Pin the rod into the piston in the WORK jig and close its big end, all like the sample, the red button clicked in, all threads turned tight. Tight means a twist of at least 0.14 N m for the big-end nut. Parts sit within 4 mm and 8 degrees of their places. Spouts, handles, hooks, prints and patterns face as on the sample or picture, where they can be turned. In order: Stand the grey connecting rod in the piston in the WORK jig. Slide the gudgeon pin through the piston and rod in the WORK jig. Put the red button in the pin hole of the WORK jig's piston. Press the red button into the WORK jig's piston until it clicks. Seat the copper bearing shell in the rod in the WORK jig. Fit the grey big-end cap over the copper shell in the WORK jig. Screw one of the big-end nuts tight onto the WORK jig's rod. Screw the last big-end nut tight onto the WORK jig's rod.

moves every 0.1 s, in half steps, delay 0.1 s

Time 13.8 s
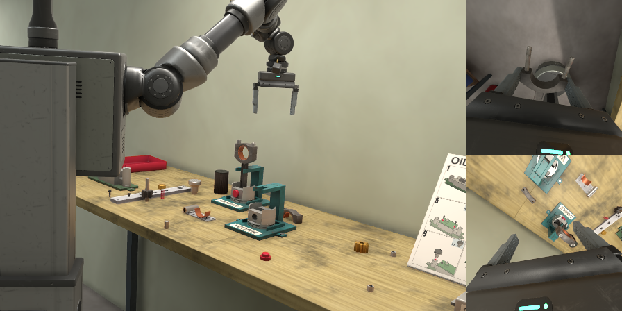C510 R534534651500600500401500489110e516453587 L303592653502600493597500523083e269500612

R504498491 B485500453
B482500443
L504496499 B480500437
R501500498 B479501429
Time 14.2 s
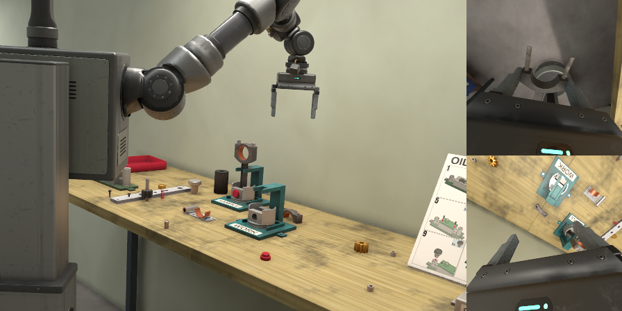C510 R550534625500600500400500502110e524453562 L321591657501600493599500510083e283500622

R501498498 B476501421
R501498496 L501496498 B475502416
B473502411
R501498494 B472502408
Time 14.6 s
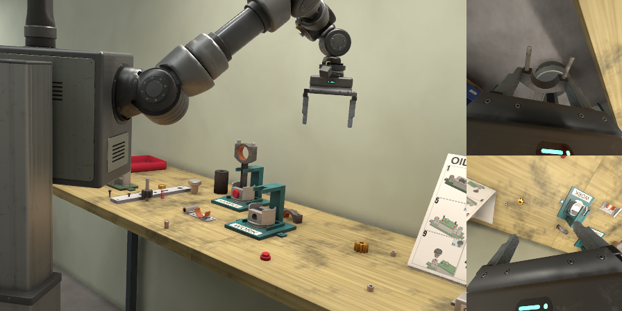C510 R567533580500600500403500523110e528453523 L350591660499600493599500489083e307500633

B471502408
L498498500 B471503407
B473503409
B473503412
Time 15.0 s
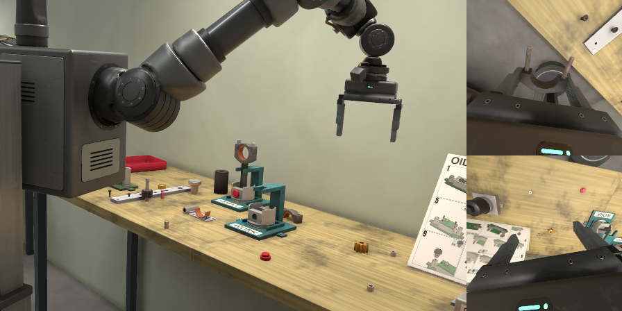C510 R575533523500600500411500546110e523453477 L384591654498600493594500465083e336500640

B474503417
B475502423
B477502430
R497498503 L496498501 B479502436
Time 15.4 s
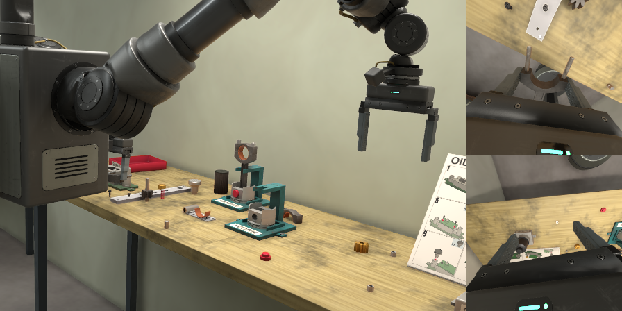C510 R570534472500600500424500565110e509453440 L413591642496600494583500445083e362500639

B482502444
L498498500 B485501454
R501500504 B488501464
L497500503 B491501474
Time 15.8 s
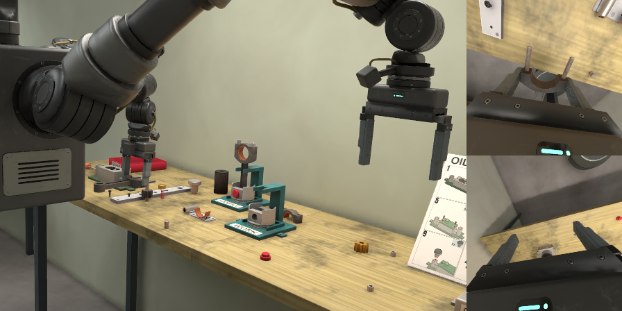C510 R559533438500600500435500576110e496453418 L431591630495600495574500433083e378500636

R499498506 B495501483
R501498506 L497498503
L499498502
hold
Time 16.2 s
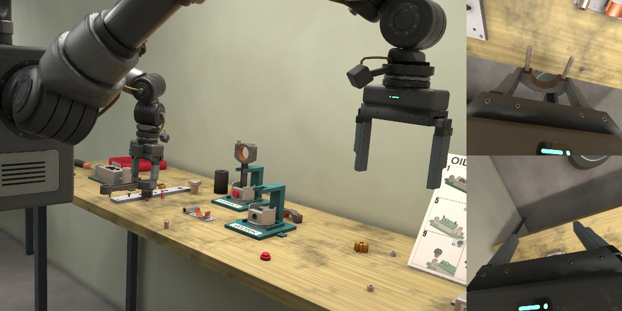C510 R555533430500600500438500579110e493453414 L435591627495600495571500430083e381500635

hold
R498500499
hold
hold
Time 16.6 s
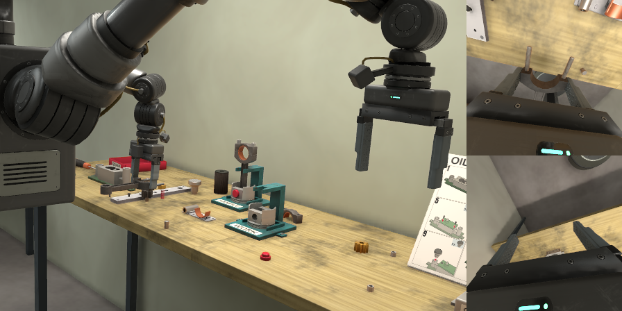C510 R556533431500600500438500579110e493453414 L435591628495600495571500430083e381500635

hold
hold
L513494495503500497500 B500500500
L530490489508500492500
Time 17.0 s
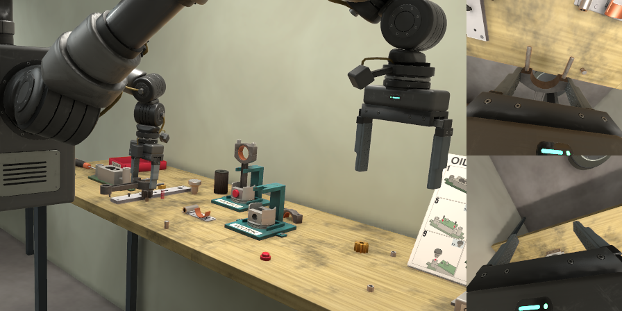C510 R556533431500600500438500579110e493453414 L435591628495600495571500430083e382500635

L557482478515500484500
L578476471520500479500
L592468464523502476500
L598462461525502474500
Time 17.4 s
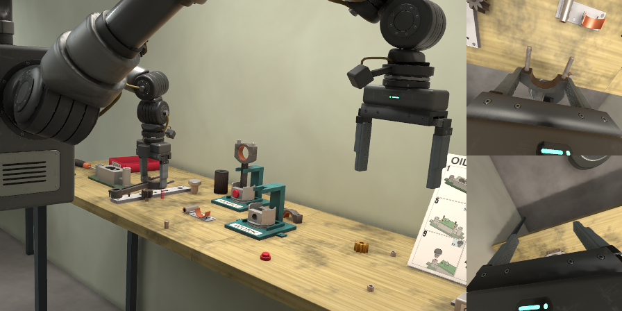C510 R556533431500600500438500579110e493453414 L447588623507599507571500430083e388498631

L597460459526502471500
L595458459526500471500
L595458459528500471500e568476449
L596458461527500473500e571478442
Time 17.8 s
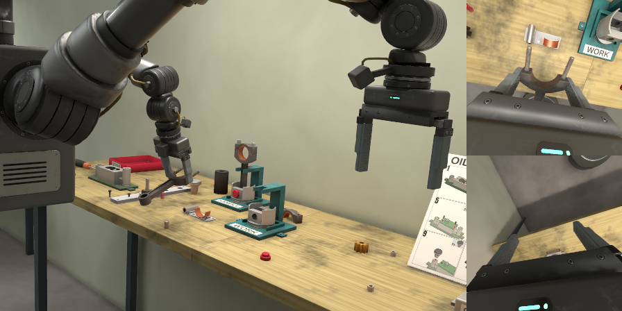C510 R556533431500600500438500579110e493453414 L468580616527593526571499429083e401494623

L596458461527502473500e570482438
L596456461527502473500
L596456461528500471500
L596458463528500471500
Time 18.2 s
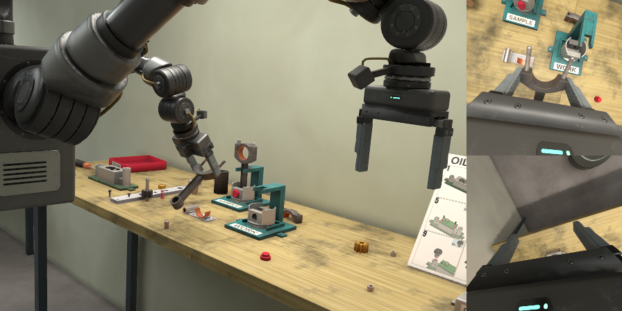C510 R556534431500600500438500579110e493453414 L488572608544579542570499428083e416491610

L595460469529500473500
L595462476527500473500
L588470490523500476500
L575480503520500481500
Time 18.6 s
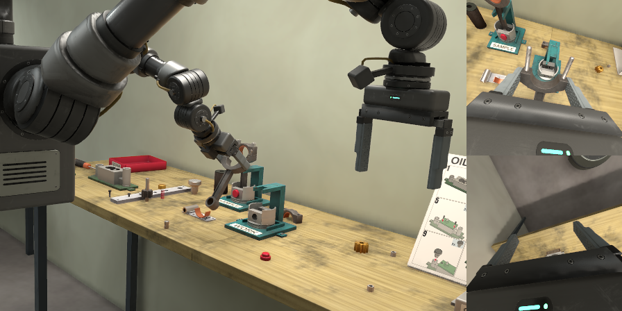C510 R556534430500600500438500579110e493453414 L508564602558560556570500429083e427494596

L548488511514500489500
L526496512507502494500
hold
hold
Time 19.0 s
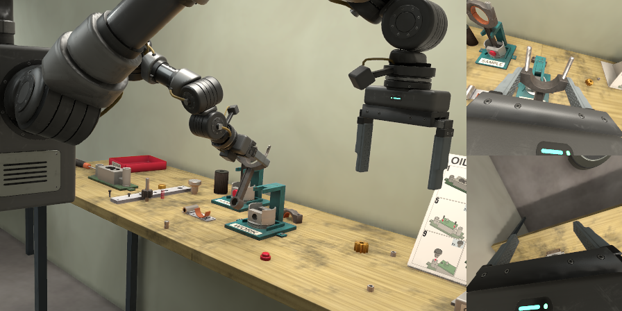C510 R556534431500600500438500579110e493453414 L517563603562551560569500428083e430496592

hold
hold
L503498503503498495500
L504498509508498490500
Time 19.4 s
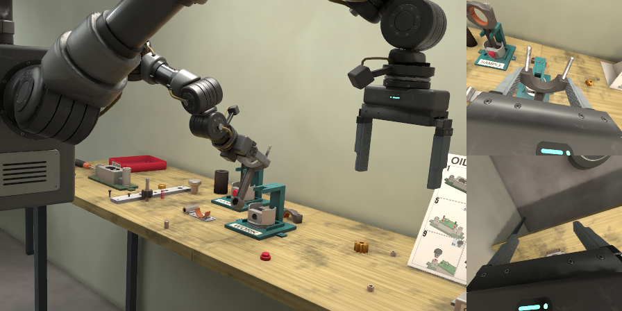C510 R556534431500600500438500579110e493453414 L517563604562550560569500428083e430496592

L508498515516500482500e508514492
L511498520523500476500e509520488
L513498522527500473500e512536491
L514498523526498471500e508550500
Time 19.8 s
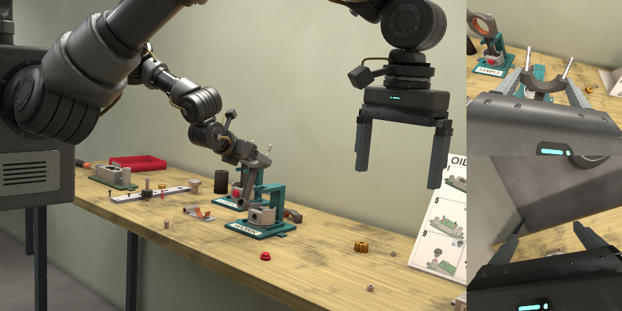C510 R556534431500600500438500579110e493453414 L519563607567533566570500428083e432501590

L514498523525498474500e506548499
L514500523520500479500e504536499
L516500523513500487500e501528506
L518500523506500492500e497516505
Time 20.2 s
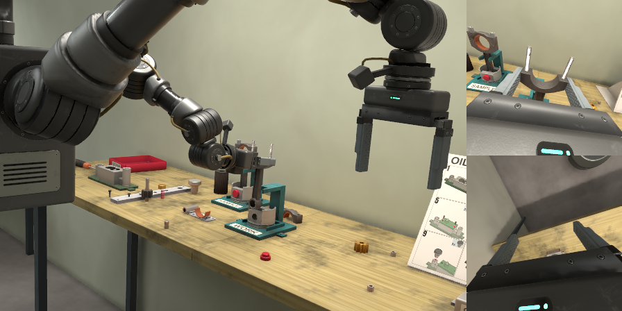C510 R556534431500600500438500579110e493453414 L523563612571511570570499429083e433509591

L517504521e499512506
L516508515e497512505
L509512510e499512502
L503512503e499512502
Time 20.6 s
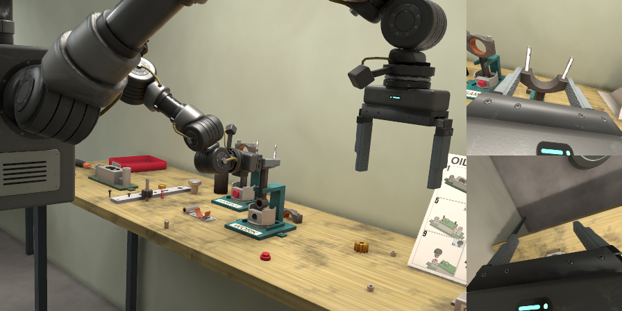C510 R556534431500600500438500579110e493453414 L526564616571509570570499429083e433512591

L500508500e497510505
L500506500e496512507
hold
hold
